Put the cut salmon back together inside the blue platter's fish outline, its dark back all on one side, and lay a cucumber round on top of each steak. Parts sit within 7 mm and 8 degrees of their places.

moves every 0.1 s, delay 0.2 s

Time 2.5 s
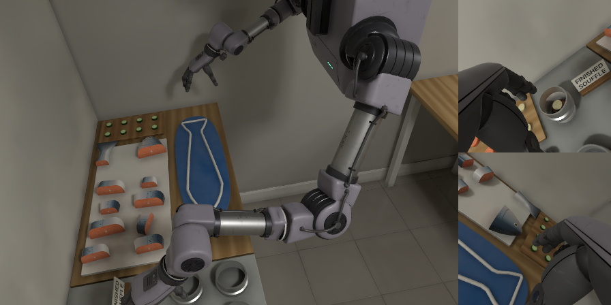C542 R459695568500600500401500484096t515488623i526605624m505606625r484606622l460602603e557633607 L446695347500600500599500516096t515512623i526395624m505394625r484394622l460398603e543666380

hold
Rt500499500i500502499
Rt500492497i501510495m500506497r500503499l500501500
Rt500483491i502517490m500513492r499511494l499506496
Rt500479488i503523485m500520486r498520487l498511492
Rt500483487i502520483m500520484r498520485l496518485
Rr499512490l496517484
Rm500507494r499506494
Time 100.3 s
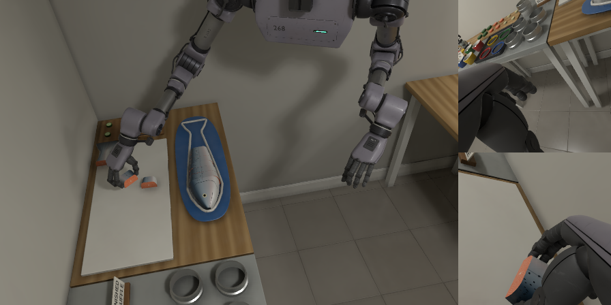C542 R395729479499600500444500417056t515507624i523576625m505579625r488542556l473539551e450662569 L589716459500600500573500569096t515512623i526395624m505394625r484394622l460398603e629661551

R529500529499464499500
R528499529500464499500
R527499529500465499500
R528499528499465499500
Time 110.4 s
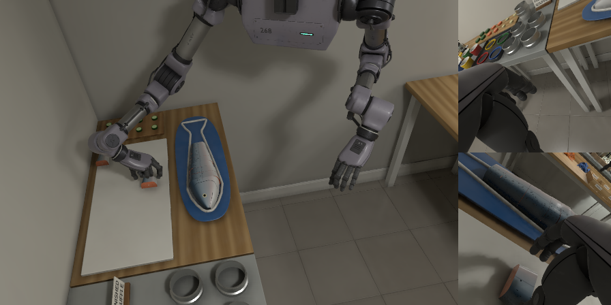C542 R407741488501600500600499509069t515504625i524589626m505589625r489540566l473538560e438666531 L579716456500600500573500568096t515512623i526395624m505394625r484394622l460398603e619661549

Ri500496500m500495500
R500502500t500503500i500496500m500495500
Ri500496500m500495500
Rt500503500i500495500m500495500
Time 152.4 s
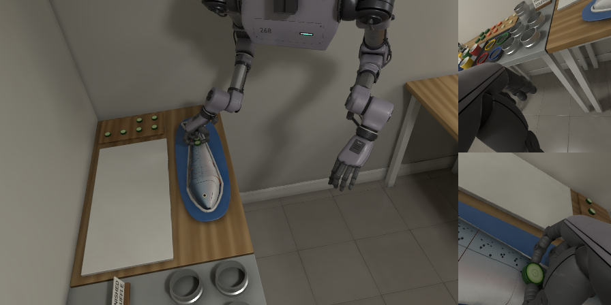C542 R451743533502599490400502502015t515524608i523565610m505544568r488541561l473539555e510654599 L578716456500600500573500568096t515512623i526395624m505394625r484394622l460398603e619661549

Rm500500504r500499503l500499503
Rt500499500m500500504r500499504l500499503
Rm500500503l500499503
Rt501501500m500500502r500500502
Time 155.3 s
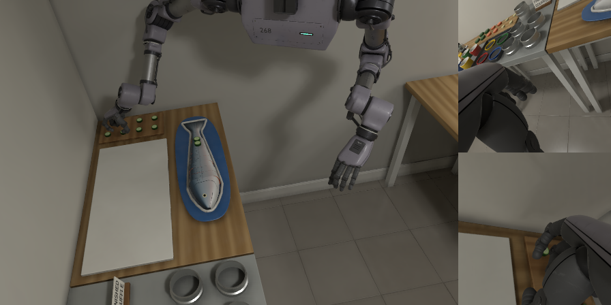C542 R366729548501600497411502545024t516520608i523573610m505543574r489540566l473537559e426628590 L578716456500600500573500568096t515512623i526395624m505394625r484394622l460398603e619661549

R467500535501504501500
R476500526501503501500
R486501516501502500500
R494501507
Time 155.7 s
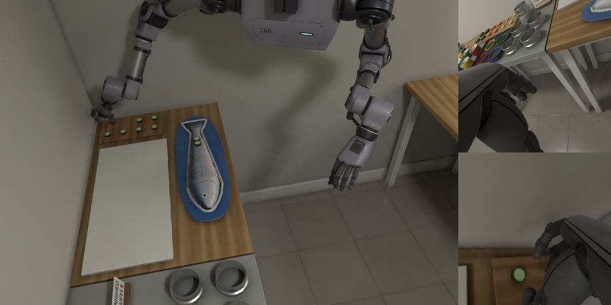C542 R350729564501600499414501551024t516520608i523573610m505543574r489540566l473537559e424629588 L578716456500600500573500568096t515512623i526395624m505394625r484394622l460398603e619661549

R499501502
hold
hold
R500505500
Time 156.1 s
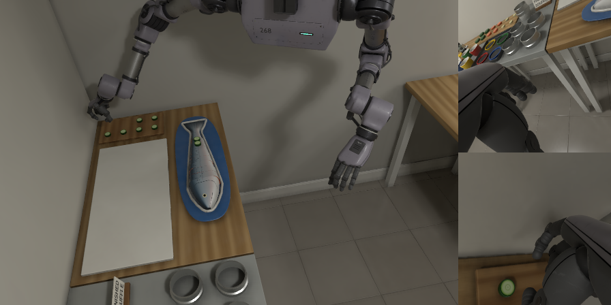C542 R347730567501600499414501552024t516520608i523573610m505543574r489540566l473537559e425630587 L578716456500600500573500568096t515512623i526395624m505394625r484394622l460398603e619661549

R500512500
R500523500
R500533501500500501500
R500538500
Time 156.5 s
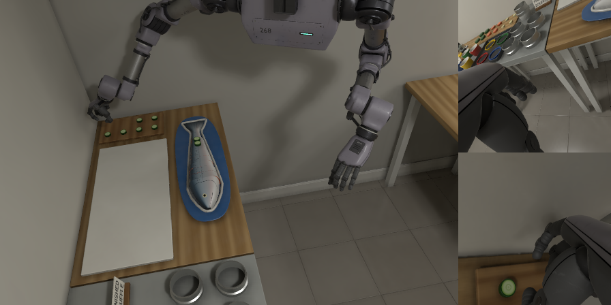C542 R347733567501600500414501552024t516520608i523573610m505543574r489540566l473537559e428638585 L578716456500600500573500568096t515512623i526395624m505394625r484394622l460398603e618661549

R500537500t500502500i500498500
R500529499t500505500i500495500
R501517499501500501500
R500508501i500495500
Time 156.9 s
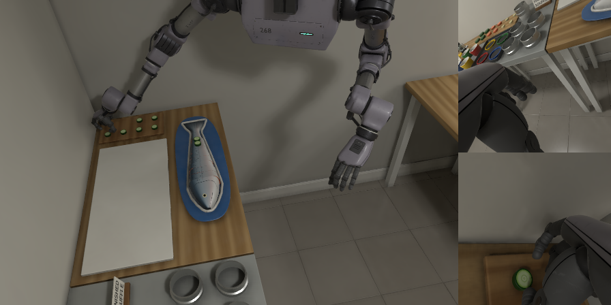C542 R347748567501600499414501552022t516521608i523572610m505543574r489540566l473537559e435655573 L578716456500600500573500568096t515512623i526395624m505394625r484394622l460398603e618661549

Rt500502500i500495500
Ri500495500
Rt500502500i500495500
Rt500499500i500499500
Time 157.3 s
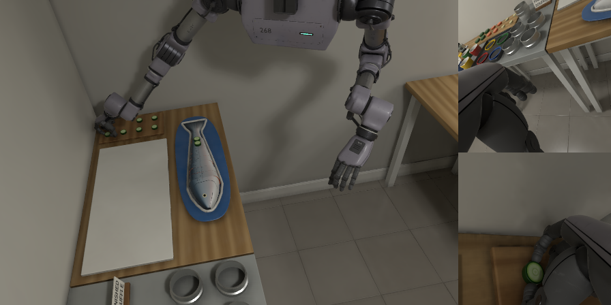C542 R347751567500600500414500552014t516525608i523565609m505543574r489540566l473537559e435657570 L578716456500600500573500568096t515512623i526395624m505394625r484394622l460398603e619661549

Rt500501499i500499499m500500498r500500498l500501498
Rt500502499i500497499m500500497r500500497l500500498
R500498499t500503499m500500497r500500497l500500497
R500494500t500502500m500500497r500500497l500500498
R499483501
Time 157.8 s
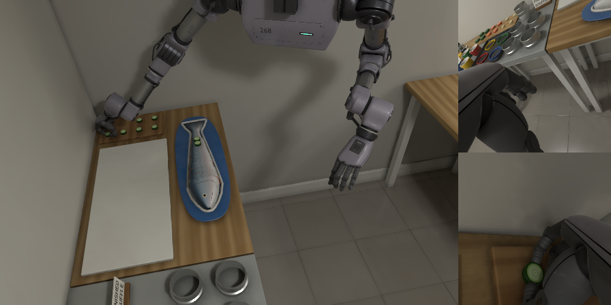C542 R347751567500600500414500552013t516526608i522563610m505544571r489540563l473538557e435657571 L578716456500600500573500568096t515512623i526395624m505394625r484394622l460398603e619661549

R499471501
R499461501
R501459499
R507466492499499499500
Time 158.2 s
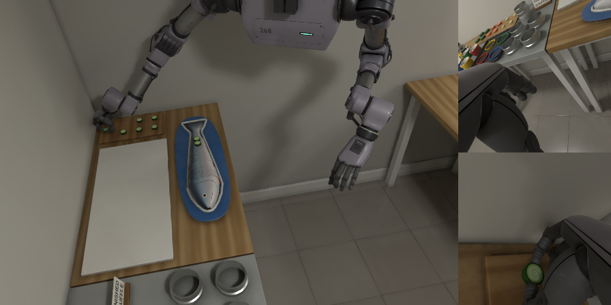C542 R347740567499600500414499552013t516526608i522563610m505544569r489540561l473538556e432646582 L578716456500600500573500568096t515512623i526395624m505394625r484394622l460398603e619661548

R515477483499498499500
R526489474499496499500
R535496466499494500500
R541499463499493500500
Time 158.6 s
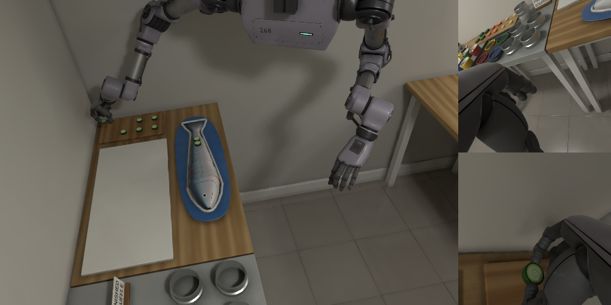C542 R355729559499600499412500548013t516526608i522563610m505544569r489540561l473538556e425628589 L578716456500600500573500568096t515512623i526395624m505394625r484394622l460398603e619661548

R544500462498493499500
R544500463498493499500
R545500465498493499500
R546500467498492499500
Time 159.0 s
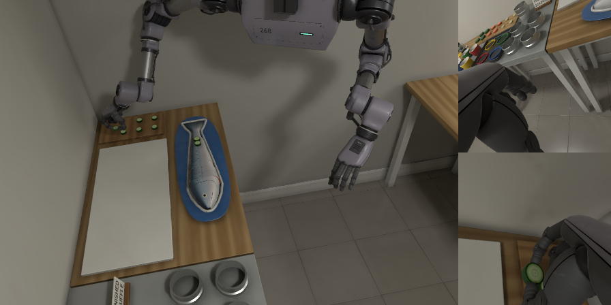C542 R371729545500600498408501540013t516526608i522563610m505544569r489540561l473538556e428629592 L578716456500600500573500568096t515512623i526395624m505394625r484394622l460398603e618661549

R549500468498492499500
R551500471498491499500
R552500474498491500500
R553500478498491500500
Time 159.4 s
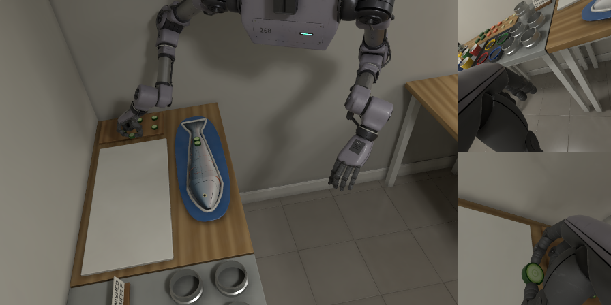C542 R392729532501600495404502529013t516526608i522563610m505544569r489540561l473538556e441641596 L578716456500600500573500568096t515512623i526395624m505394625r484394622l460398603e618661549

R555501482498491499500
R555501487498490499500
R556500492498490499500
R552500498498491499500
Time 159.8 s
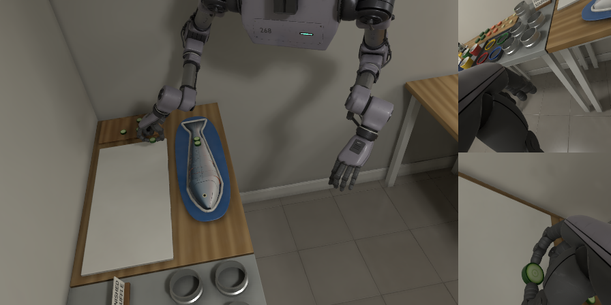C542 R415729524502600493401503515013t516526608i522563610m505544569r489540561l473538556e466655598 L578716456500600500573500568096t515512623i526395624m505394625r484394622l460398603e618661549

R543500501498492499500
R530500502498494499500
R518500502499496499500
R507500502
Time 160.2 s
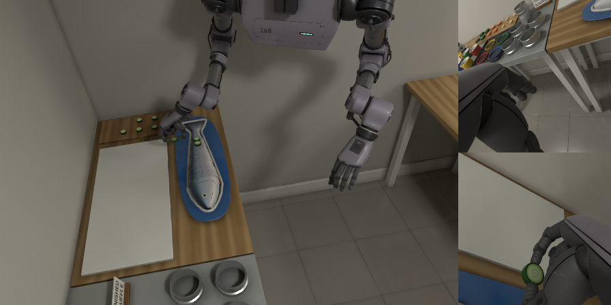C542 R434729524504600491400504503013t516526608i522563610m505544569r489540561l473538556e489657600 L579716456500600500573500568096t515512623i526395624m505394625r484394622l460398603e618661549

hold
hold
hold
B502504495
B509513482
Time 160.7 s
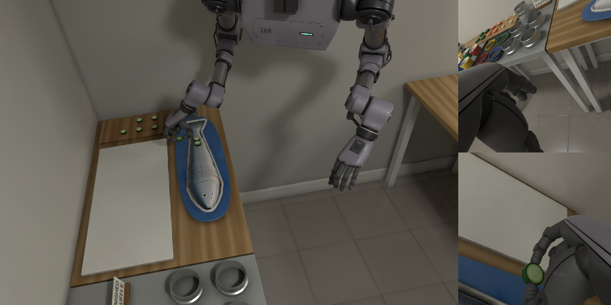C542 R435729525504600491400504502013t516526608i522563610m505544569r489540561l473538556e491657600 L578716456500600500573500568096t515512623i526395624m505394625r484394622l460398603e619661549

B518526464
B527536448
B532542439
B532542440
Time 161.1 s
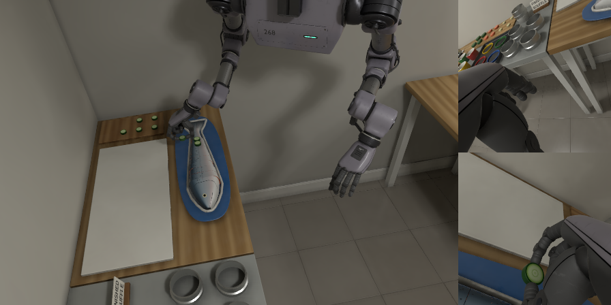C542 R443729525504599490401505514013t516526608i522563610m505544569r489540561l473538556e504656595 L578716440500600500581500559096t515512623i526395624m505394625r484394622l460398603e626661532

B528538446
B520528459
B511514478
hold
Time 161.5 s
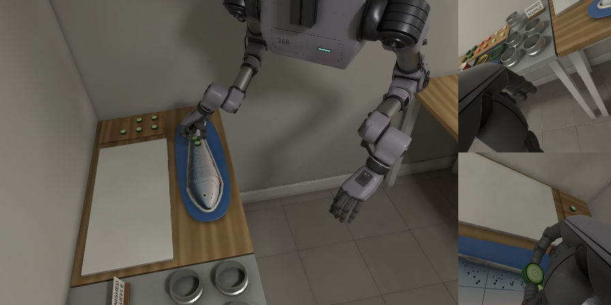C542 R453729523502599490404505527013t516526608i522563610m505544569r489540561l473538556e525657584 L574716421500600500588500548096t515512623i526395624m505394625r484394622l460398603e636661501

hold
hold
hold
R500500499
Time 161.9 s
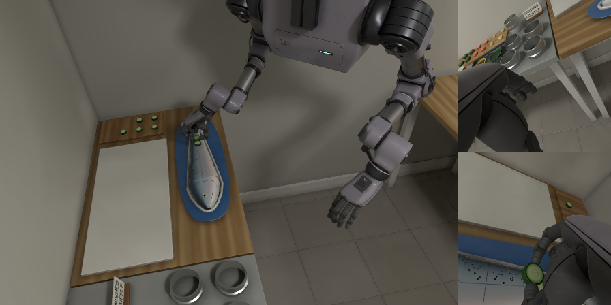C542 R453729524502600490404505528013t516526608i522563610m505544569r489540561l473538556e526657583 L573716421500600500588500547096t515512623i526395624m505394625r484394622l460398603e636661500

hold
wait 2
R500500501
R499502502
R499507503
